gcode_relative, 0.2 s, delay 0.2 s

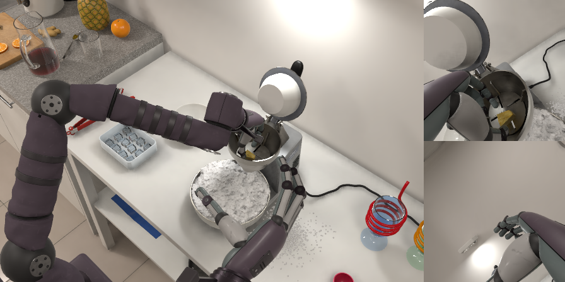R 336 -181 606, 59 81 1, 77 -57 29, 114, tips 15 -24 137, 21 109 141, 4 109 141, -13 110 136, -28 111 118. L 659 51 213, -3 0 -100, -99 -11 3, 19, tips 15 -17 140, 15 -67 140, 6 -35 80, -9 -32 70, -22 -32 62. Camera 6 -438 1175, 47 46 -75, 68 -73 -1

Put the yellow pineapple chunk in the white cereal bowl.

T2 G91 G1 X0.8 Y-0.3 Z-3.6 A-0.2 B1.6 C-0.2 S19.7
